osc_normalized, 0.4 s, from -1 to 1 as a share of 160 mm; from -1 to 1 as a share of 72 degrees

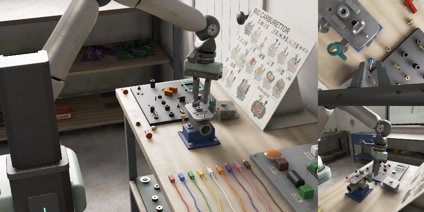R 132 -513 934, -14 14 -98, 64 77 2, 22. Camera -1285 -23 1649, 87 -22 -44, -26 -96 -3

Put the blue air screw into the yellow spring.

[0.011, 0.000, -0.230, 0.017, 0.044, -0.149, 0.61]
